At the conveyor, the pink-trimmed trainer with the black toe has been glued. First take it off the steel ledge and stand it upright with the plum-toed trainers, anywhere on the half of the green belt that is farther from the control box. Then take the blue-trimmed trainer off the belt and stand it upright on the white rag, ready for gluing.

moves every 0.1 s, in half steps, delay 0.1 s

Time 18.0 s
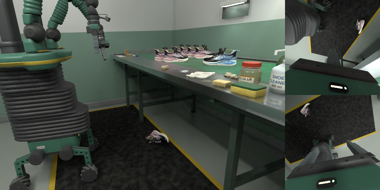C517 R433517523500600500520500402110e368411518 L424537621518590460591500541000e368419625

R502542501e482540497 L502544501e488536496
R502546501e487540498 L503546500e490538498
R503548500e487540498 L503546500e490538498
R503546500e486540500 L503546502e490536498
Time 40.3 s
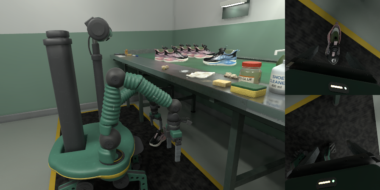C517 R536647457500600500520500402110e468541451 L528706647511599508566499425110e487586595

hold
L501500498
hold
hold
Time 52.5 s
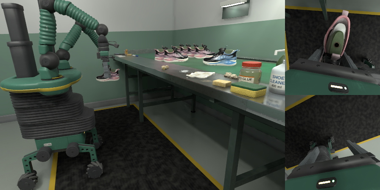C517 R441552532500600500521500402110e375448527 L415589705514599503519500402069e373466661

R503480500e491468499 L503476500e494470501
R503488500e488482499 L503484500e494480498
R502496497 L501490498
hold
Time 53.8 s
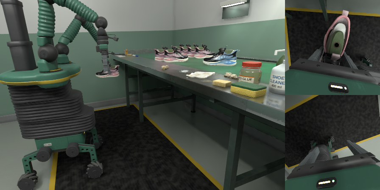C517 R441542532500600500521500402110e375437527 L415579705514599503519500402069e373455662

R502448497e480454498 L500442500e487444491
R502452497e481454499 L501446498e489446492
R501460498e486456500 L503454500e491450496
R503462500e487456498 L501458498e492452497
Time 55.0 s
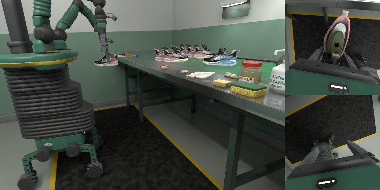C517 R441514532500600500521500402110e375410527 L415550705514599503519500402069e373428661

R502460497e487454498 L501454498e491450496
R502462497e487454498 L501456498e491450496
R503460500e486454500 L501456498e491450496
R503460500e486454500 L503456500e491450496
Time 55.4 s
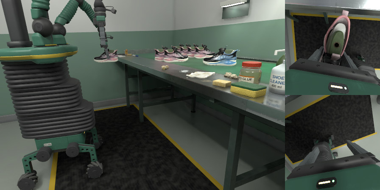C517 R441505532500600500521500402110e375401527 L415541705514599503519500402069e373418661

R502462497e486454500 L503456500e491450496
R502462497e486454500 L502456497e491450496
R501460498e484454499 L502454497e491448496
R502458497e484454499 L501454498e491448496
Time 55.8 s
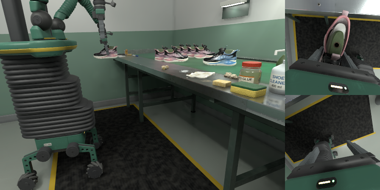C517 R441496532500600500521500402110e375392527 L415532705514599503519500402069e373409661

R502460497e484454499 L503454500e491450496
R504462498e486456500 L503456500e491450496
R504466498e488456499 L503460500e491452499
R503472500e491456499 L501470498e493456503
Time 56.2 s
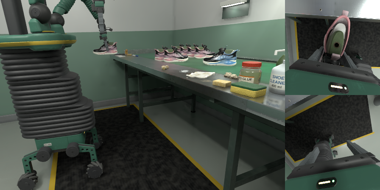C517 R441488532500600500521500402110e375383527 L415524705514599503519500402069e373400661

R501484498e488468499 L502478497e493468503
R502494497 Le491482499
hold
R504500498
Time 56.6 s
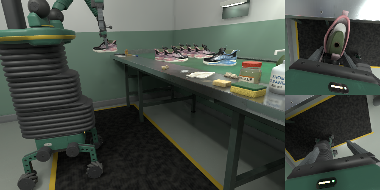C517 R441483533500600500521500402110e376377527 L415519705514599503519500402069e374395662

hold
hold
B501500500
B506499502
B513498505
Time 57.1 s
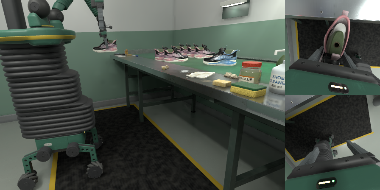C517 R441482533500600500521500402110e376377527 L415519705514599503519500402069e374395662

L506498499 B522497509
B531497512
B539496515
B545495518
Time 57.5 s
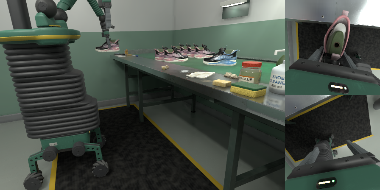C517 R453482537500600500524500403110e386377529 L422518709515599504522500402069e381395664

B552494520
B559494522
B563494524
B566494525
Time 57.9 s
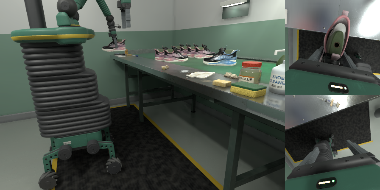C517 R480483546500600500530500405110e409377534 L438518716514599505528501404069e396394668

B567494526
B568494527
B568493527
B568493526
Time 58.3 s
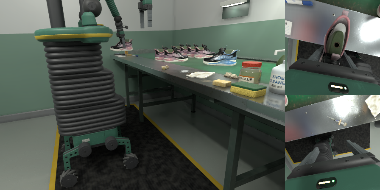C517 R511482563500600500537500407110e441377544 L455519729514599506536500407069e417394677

B566493525
B563494525
B559494523
B554494521
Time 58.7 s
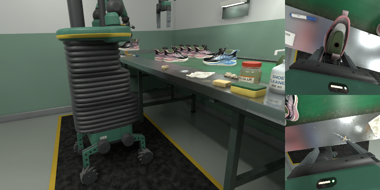C517 R540483580500600500544500410110e472377556 L471519741513599507543501410069e438394686

B548495519
B542496516
B535496513
B526497510
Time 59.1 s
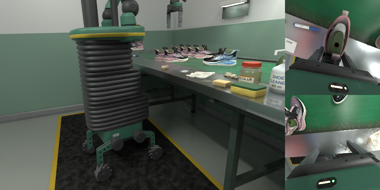C517 R559483593500600500549500413110e494377566 L482519750512599507548500412069e452394695

B518498507
B509499504
hold
hold
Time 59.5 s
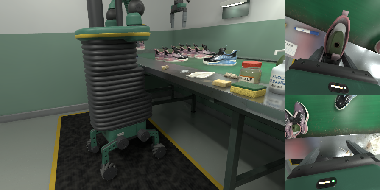C517 R566483598500600500551500414110e502377570 L485519754512599507549500413069e458394698

hold
hold
hold
hold
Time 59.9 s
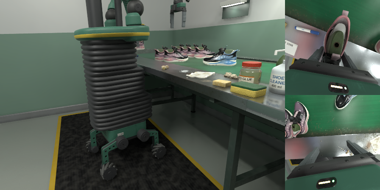C517 R565482598500600500551500414110e502377570 L485519753513599507549500413069e458394698

hold
hold
L524496490500502500500
L554496482500504500500
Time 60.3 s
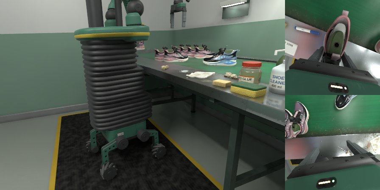C517 R565482598500600500551500414110e502377570 L485519753512599508549500413069e458394698

L582498477500508500500
L597496473500512500500
L602496469500514500500
L602496469501514498500
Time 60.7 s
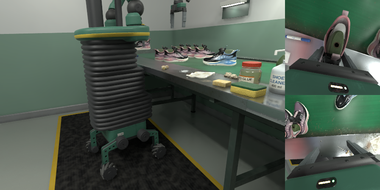C517 R565482598500600500551500414110e502377570 L503519749513599506543500410069e465396697

L601496471501514498500
L602496469501514498500
L604496470501516498500
L602500469501516498500
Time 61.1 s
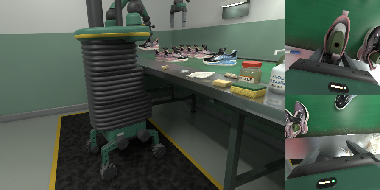C517 R565482598500600500551500414110e502377570 L525519743513599505534500406069e476399694

L601508471501514498500
L598518471501514498500
L589536474501514498500
L577552478501514498500
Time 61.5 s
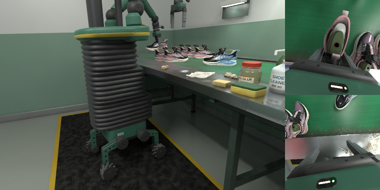C517 R565482598500600500551500414110e502377570 L546522737514599504523500403069e487407693

L555562485
L534564490501504498500
L516558494
L507550497500502500500
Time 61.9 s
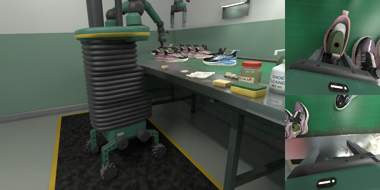C517 R565482598500600500551500414110e502377570 L557536734514599503518500402069e496420694

L501534498
L497522498
L497510498
hold
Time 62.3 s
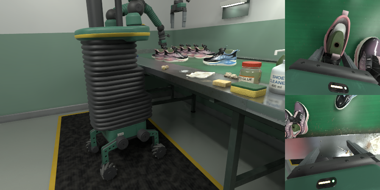C517 R565482598500600500551500414110e502377570 L558543734514599503517500402069e498426696

hold
hold
L498500499498500499540
L498500499498500499540
L498502499500500500539
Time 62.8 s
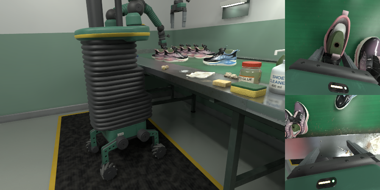C517 R565482598500600500551500414110e502377570 L558543734515599503517500402071e498427696

hold
hold
hold
L497496498
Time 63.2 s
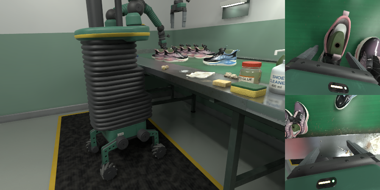C517 R565482598500600500551500414110e502377570 L558543734514599503517500402110e498427696

L494474498
L490446498
L486420495
L482404495
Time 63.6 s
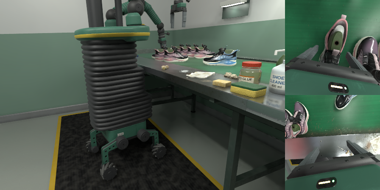C517 R565482598500600500551500414110e502377570 L556536734515599503517500402110e497422695

L482396495
L483394496
L485398497
L488406496
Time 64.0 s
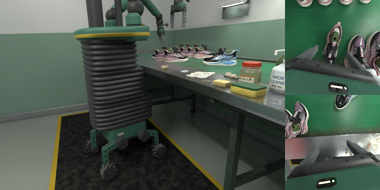C517 R565482598500600500551500414110e502377570 L553514733515599503518500402110e490408691

L492426497
L497450498
L498476499
hold
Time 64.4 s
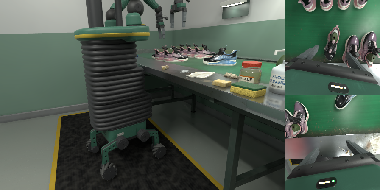C517 R565482597500600500551500414110e502377570 L552500733515599503518500402110e485401687

hold
hold
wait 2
L495502497
hold
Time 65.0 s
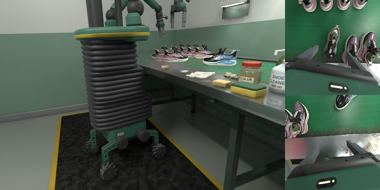C517 R565482598500600500551500414110e502377570 L552499733514599503517500402110e485401687

hold
hold
R523512499501506498500
R550524498502512497500
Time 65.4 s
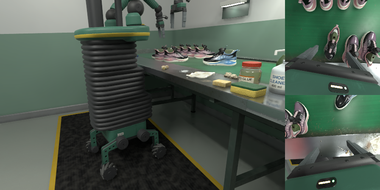C517 R565482598500600500551500414110e502377570 L552500732514599503517500402110e485401687

R567530498503522495500
R574532498503530492500
R573530497502534490500 L498500499
R571530496504536488500
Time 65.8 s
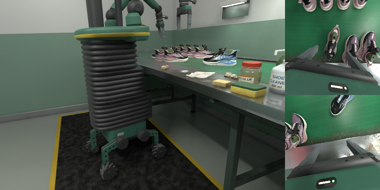C517 R578488597503600501538500407110e513379574 L552500732514599503517500402110e485401687

R573530497504536488500
R573530497502536490500
R573530497501536488500
R573530497501536488500
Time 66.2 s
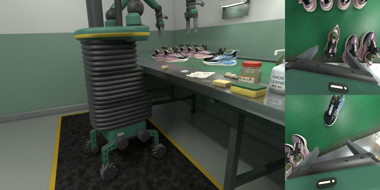C517 R593494597510600501513500401110e524384577 L552499732515599503517500402110e485401687

R573528497501536488500
R573528497499534487500
R573530497499534487500
R571530496498536489500
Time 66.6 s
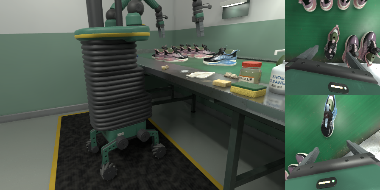C517 R607499596516599498490500401110e533390582 L552499732515599503517500402110e485401687

R571530496498536489500
R571528496496536488500
R568528497496534488500
R564526496497530490500
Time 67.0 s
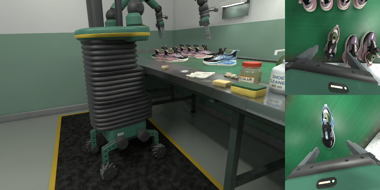C517 R624506595522597491462500408110e543400589 L552499732514599503517500402110e485400687

R554522496497522493500
R544518497497514493500
R531512497499508494500
R520508499
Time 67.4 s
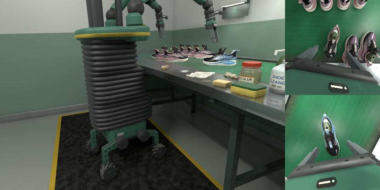C517 R636511594524596484447500415110e550411593 L552500732514599503517500402110e485400687

R510504500
hold
R498502499500500500500
hold
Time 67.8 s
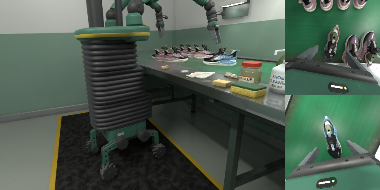C517 R639512594525596484445500416110e552414594 L552499732514599503517500402110e485400687

hold
R504520498
R513544495
R520570492
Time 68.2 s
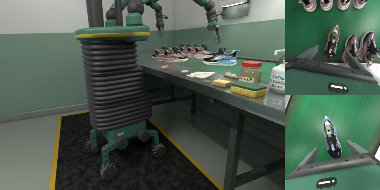C517 R640514594525596484445500416110e553415594 L552499732514599503517500402110e485400687

R526584491
R525586488
R521578488
R516564487
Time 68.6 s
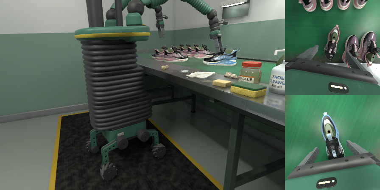C517 R645530592524596484445500416110e559428593 L552499732514599503517500402110e485400687

R512552489
R507538493
R503526495
R501512498
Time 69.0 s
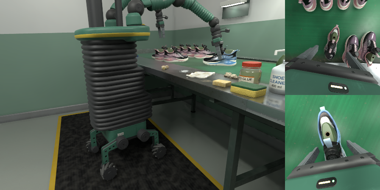C517 R648541590524596484445500416110e563439591 L552499732514599503517500402110e485400687

hold
R500500500
R498500499498500499460
R497500500498500499460
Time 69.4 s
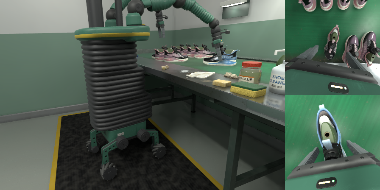C517 R648543590525596484445500416110e563440591 L552499732514599503517500402110e485400687

R497500500500500500460
R498500499500500500460
R498500499500500500460
R499500502500498500490
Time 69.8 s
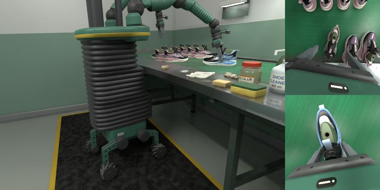C517 R648543590524596483445499416071e563440591 L552499732514599503517500402110e485400687

R497500500500498500490
R498484499500500500490
R497460498500500500490
R495430494498500499490
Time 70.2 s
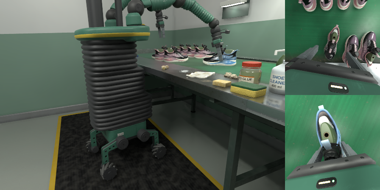C517 R648542590525596484446500416069e563439591 L552500732514599503517500402110e485400687

R490412490
R488422489
R489444488
R493472493
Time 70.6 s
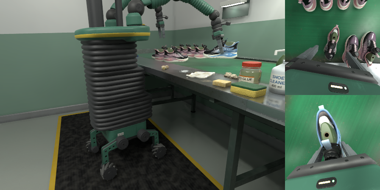C517 R647527589525595484446500416069e560428591 L552499732514599503517500402110e485400687

hold
hold
R496496499
hold
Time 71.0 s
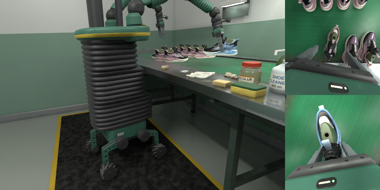C517 R647524588525595483446500416069e559425591 L552499732514599503517500402110e485400687

hold
hold
hold
R494496501
R493496500
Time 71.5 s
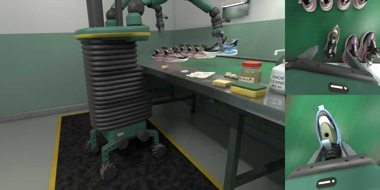C517 R647524588525595483446500416069e559425590 L552499732514599503517500402110e485400687

hold
R496496499
hold
hold
R482484480500496500500
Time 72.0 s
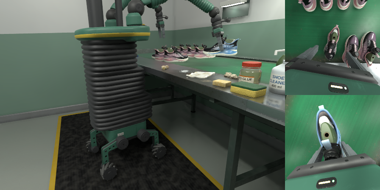C517 R646524587525595483446500416069e559425591 L552499732514599503517500402110e485400687

R468472458500490500500
R456472435501478498500
R445480422502470501500
R439488416500466503500
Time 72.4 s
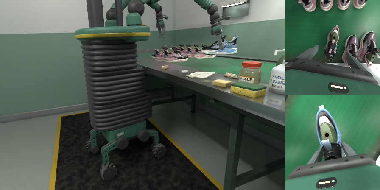C517 R641521580527595486453500412069e556415586 L552500732514599503517500402110e485400687

R441492417499464502500
R443496418500462500500
R443498418502464501500
R441498417500464503500
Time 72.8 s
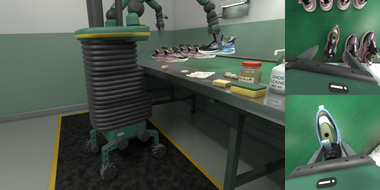C517 R628520560530595495482500402069e550403570 L552499732514599503517500402110e485400687

R441496417499464502500
R440496419500464500500
R440496419500464500500
R439498416500464500500
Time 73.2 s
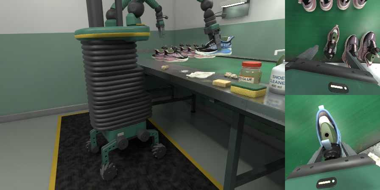C517 R616520543530595503508500400069e543398550 L552499732514599503517500402110e485401687

R441498417500464500500
R439498416500464500500
R441496417500464500500
R438498418500462500500
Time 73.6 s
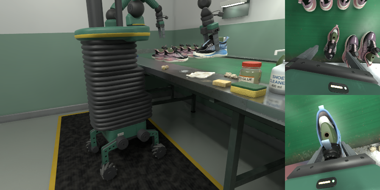C517 R606520528529595509531500405069e533398531 L552499732514599503517500402110e485401687

R438498418500462500500
R439502416500464500500e448526434
R441506417500464500500e453532438
R441518420500464500500e460538442
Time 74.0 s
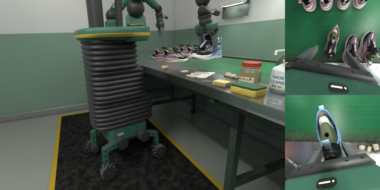C517 R592520508524595518559501419069e521402516 L552499732514599503517500402110e485401687

R445530425498466499500e470544449
R455546439498474499500e482548456
R463556455497484500500
R476556471
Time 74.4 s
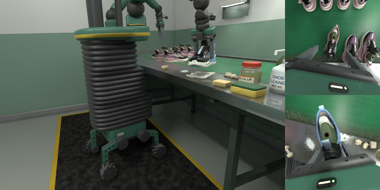C517 R582528494520595523576500435069e514412504 L552499732514599503517500402110e485401687

R486548485500498500500
R493536495
R496524499
R496510502
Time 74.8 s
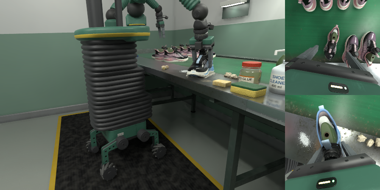C517 R579538491519595524577501436069e514419499 L552499732514599503517500402110e485401687

hold
hold
hold
R497506500500500500540
